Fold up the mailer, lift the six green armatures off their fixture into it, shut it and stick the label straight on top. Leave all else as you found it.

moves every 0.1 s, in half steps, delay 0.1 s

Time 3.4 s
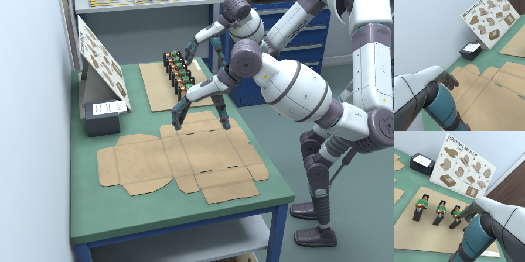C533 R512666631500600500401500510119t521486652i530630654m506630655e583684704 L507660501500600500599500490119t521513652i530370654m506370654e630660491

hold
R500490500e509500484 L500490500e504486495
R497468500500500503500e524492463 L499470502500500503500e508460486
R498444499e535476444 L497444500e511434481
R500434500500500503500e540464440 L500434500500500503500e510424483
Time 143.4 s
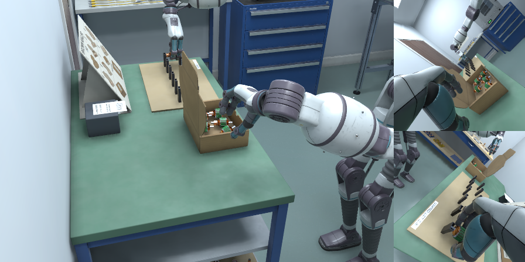C533 R475677684483598512522515404047t521525653i534592654m509593655e582605699 L527652492458587525525537411062t521483653i534401654m509401654e653656468

Rt500502500i499500500m500499500
Rt500506500i500501500
Rt500509500
Rt500500499i500499500
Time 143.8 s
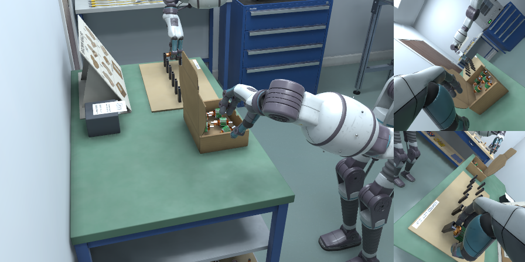C533 R475677684483598512522516404041t521531653i534592655m509593655e582605700 L527652492458587525525537411062t521483653i534401654m509401654e653656468

Rt500505498i500495499m500495498
Rt501515496i499490498m499489497
Rt503527492i499485497m499484495
Rt503525492i499486497m499486496
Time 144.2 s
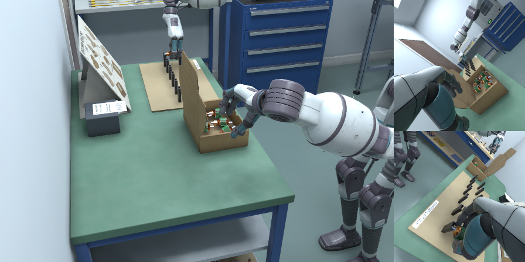C533 R475677684483598512522516404031t522537651i534587654m509588654e582605700 L527652492458587525525537411062t521483653i534401654m509401654e653656468

R500498500t503526491i498485496m500485495
R500488500m500484495
R500472500t502527491i498484497
R502450501496500502500t502527491
R502436501494500505500e512476531
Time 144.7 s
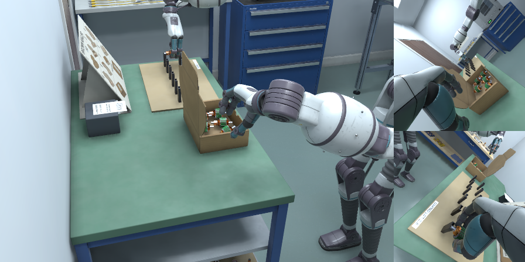C533 R474673684483598512522516404030t522537652i533586654m509587654e583604701 L527652492458587525525537411062t521483653i534401654m509401654e653656468

R505428504487498511500
R504432505483498513500
R502454504486498509500
hold
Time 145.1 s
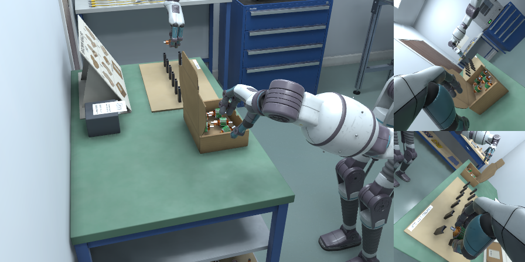C533 R475660685476597504522509403030t522536652i534586654m509587654e587601709 L527652492458587525524538411062t521483653i534401654m509401654e653656468

hold
hold
hold
hold
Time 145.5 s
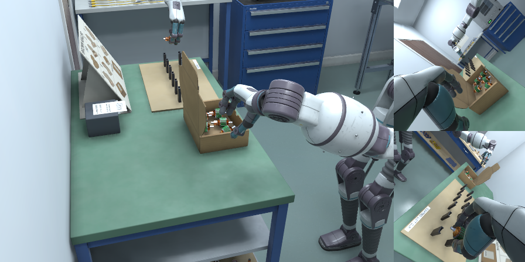C533 R474659684475597502522508403030t522536652i534586654m509587654e587601709 L527653492458587525525537411062t521483653i534401654m509401654e653656468

R503498502
R504498501
hold
hold
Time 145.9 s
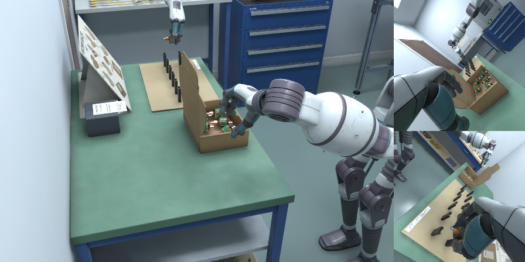C533 R475659684475597502522508403030t522536652i534586654m509587654e588601709 L527652492458587525525537411062t521483653i534401654m509401654e653656468

R500498500
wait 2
R513498458499502502500
R525498414
R535500387499502502500e524512522
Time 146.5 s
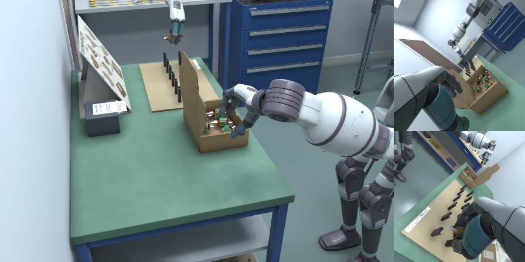C533 R476659680475597502522508403030t522536652i534586654m509587654e590603711 L527652492458587525525537411062t521483653i534401654m509401654e653656468

R535496387497502500500e515508513 Le498502506
R535496387496502499500e510510507
R535502387e503516500
R531502389496502499500e499514494
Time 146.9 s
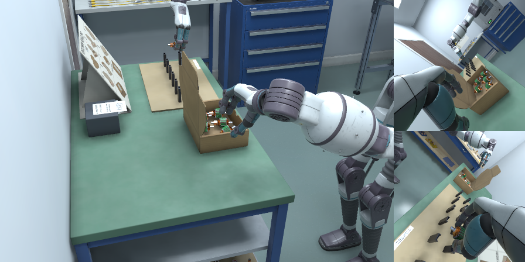C533 R483659657475597502520507402030t522536652i534586654m509587654e592605713 L527653492458587525525538411062t521483653i534401654m509401654e652657469

R530496386496502499500e495512489
R530498386494502498500e492514484
R532500387e490516480
R531500389493500500500e489516477
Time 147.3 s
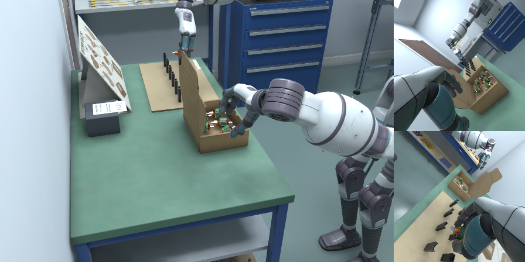C533 R489659635476597500519505402030t522536652i534586654m509587654e591607710 L527653492458587525525537411062t521483653i534401654m509401654e652657469

R529496388e487516473
R531500389493502500500e484518471
R530504386e480520466
R528500389496502499500e480516463
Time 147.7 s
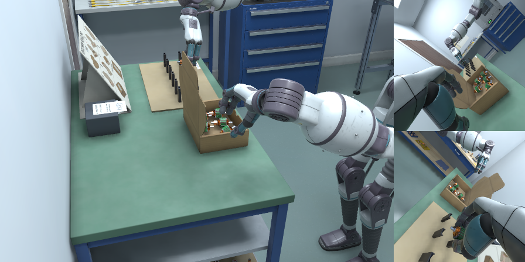C533 R495660612476597497518502402030t522536652i534586654m509587654e587611704 L527653492458587525525537411062t521483653i534401654m509401654e652657469

R526496388493500500500e479516458
R529500388493500500500e480518456
R529502388493500500500m499486496e478520452
R529500388493500500500e477518449
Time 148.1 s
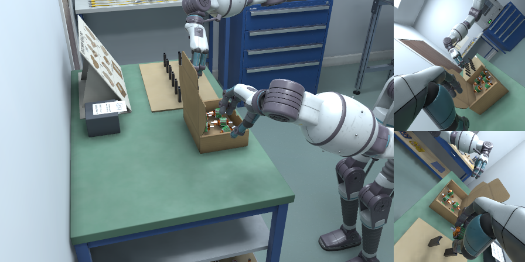C533 R500660590476597494517498402030t522536652i534586654m509587654e583614695 L527652492458587525525537411062t521483653i534401654m509401654e652656469

R526500388493500500500
R526500388493502500500
R526500388493502500500
R526502388493500500500
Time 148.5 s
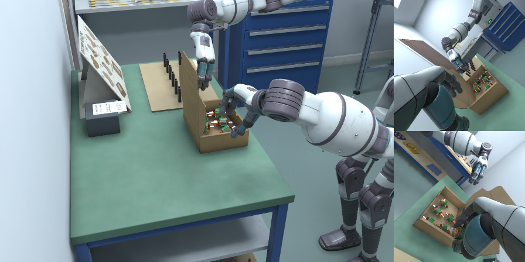C533 R506660567477597490516494402030t522536652i533586654m508587654e578618683 L527652492458587525525537411062t521483653i534401654m509401654e652656469

R525502390493500500500e479514433
R524516392493500500500e484518434
R522532398493500500500e490526436
R519558412493500500500e499540440
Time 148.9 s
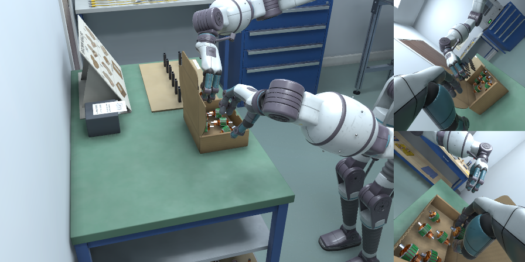C533 R510662545478597486516490402030t522536652i533586654m508587654e575622669 L527652492458587525525537411062t521483653i534401654m509401654e652656469

R511574429493500500500e506542447
R503586455
R500588473
R500576490
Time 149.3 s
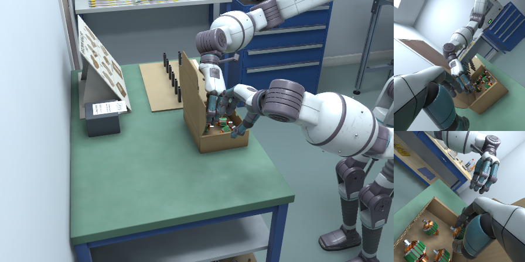C533 R512677532479596483516486402030t522536652i533586654m508587654e576630660 L527652492458587525525537411062t521483653i534401654m509401654e652656469

R502552494t501522493i499489497m500490497
R500526500t500507498i500496499m500496499
Rt500499500i500501500m499500500
R500504503m500501500
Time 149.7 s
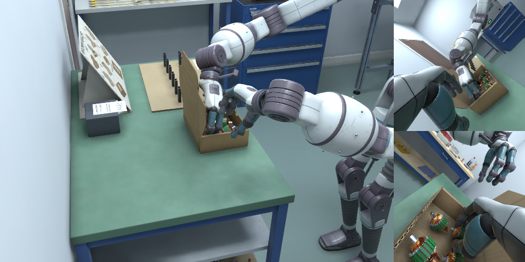C533 R512686531478596483516486402032t521535652i534586654m508587654e578633658 L527652492458587525525537411062t521483653i534401654m509401654e652656469

hold
Rt500500499i500501500m500501500
Rt500498500i500503500m500503500
Rt500497500i500503500
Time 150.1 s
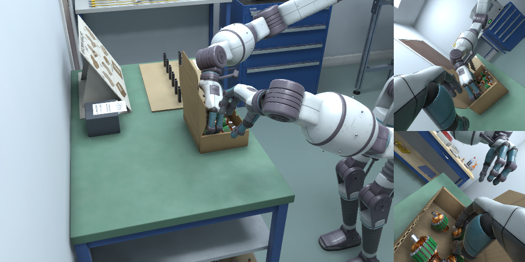C533 R512686531478596483516486402035t522534652i534589655m508589655e578633658 L527652492458587525525537411062t521483653i534401654m509401654e652656469

R500498500
R503480502t500497500
R505460506m500499500
R506442512
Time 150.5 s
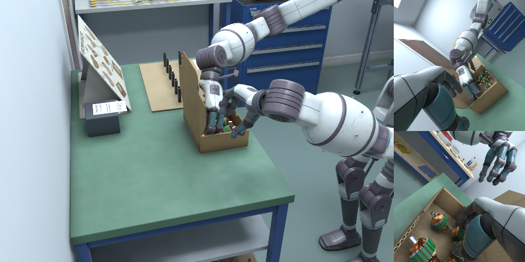C533 R513684531478596483516486402041t521531652i534591655m508592655e577632660 L527653492458587525525537411062t521483653i534401654m509401654e652656469

R506438519t500496501i500499500e488470526
R505432528t500496501m501500500
R502428538500496500500t500496501i500501500m501501500
R509432546500484497500t500497500i500501500
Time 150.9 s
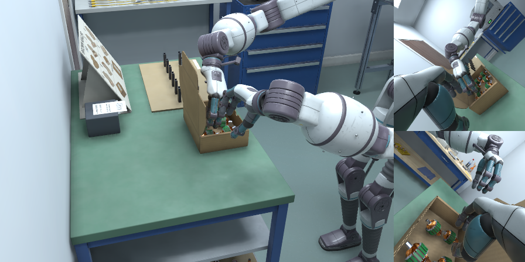C533 R514671535478596483516486402044t521527653i534590655m509591655e576626666 L527652492458587525525538411062t521483653i534401654m509401654e652656469

R513434551498472496500m500501500
R517426554495466494500t500497500i500501500m500502500
R514418559493468490500
R508408557484482484500i500502500
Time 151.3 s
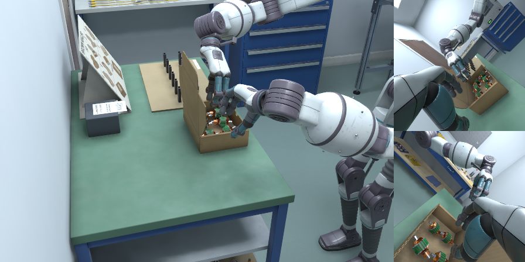C533 R517657545483596477533483407048t521524653i534592655m509593655e576622673 L527652492458587525525538411062t521483653i534401654m509401654e652656469

R500408554480496480500e508484543
R493420547475512480500e515492548
R489432539477522481500t500499500
R489446529478528482500
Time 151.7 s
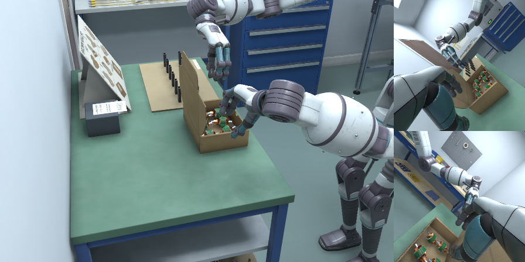C533 R517639555494593463530466411050t521523653i534594655m509593655e579620682 L527652492458587525525538411062t521483653i534401654m509401654e652656469

R489456522478530482500
R487464518480530483500
R487468515479532485500
R486470512481532486500
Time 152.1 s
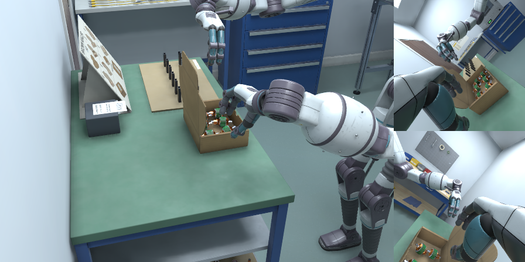C533 R515630559496588452507452412051t521522653i534594655m509593655e584621690 L527652492458587525525538411062t521483653i534401654m509401654e652656469

R487476511482534487500
R487478508485534487500e521496540
R487480508485534487500m500501500e521490540
R486480505484534488500
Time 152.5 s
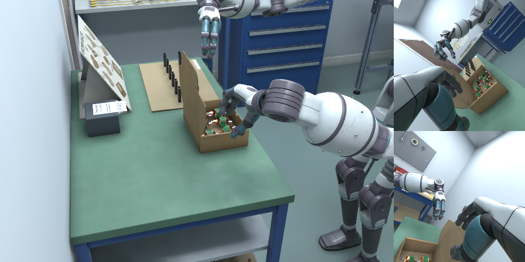C533 R512625561492582444482444419051t521522653i534594655m509593655e588621698 L527652492458587525525538411062t521483653i534401654m509401654e652657469

R488480503484532488500
R493490503489522492500
hold
hold
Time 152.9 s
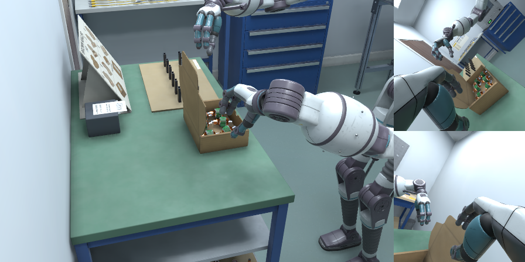C533 R510622561487578439464439429052t521522653i534594655m509594655e590620702 L527652492458587525525538411062t521483653i534401654m509401654e652656469

hold
R500500500
hold
R496500499t500498500i500502500m500501500
R470502493491508496500t500497500i500503500m500502500
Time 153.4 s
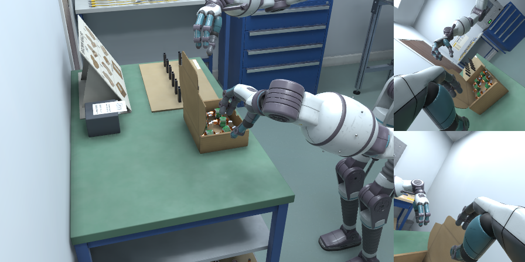C533 R510622561487578439464439430052t521522653i534594655m509594655e590620702 L527652492458587525525537411062t521483653i534401654m509401654e652656469

R444504485483518493500t500499500i500501500m500501500
R436506479481520489500t500496500i500504500m500504500e488516472
R442504478483520486500t500499500i500501500m500502500
R454512479491518479500t500497500i500503500m500503500
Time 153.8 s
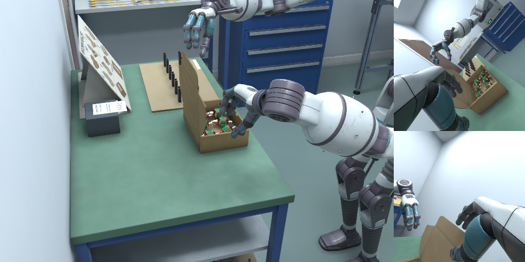C533 R500622558485572433454435440058t521519653i534597655m509597655e588622696 L527652492458587525525537411062t521483653i534401654m509401654e652656469

R466528478496514475500t501499500i500501500m500501500
R475540480501508478500
R484548484501502486500t500502500i500498500m500498500
R494542488498494499500t500503500i500499500
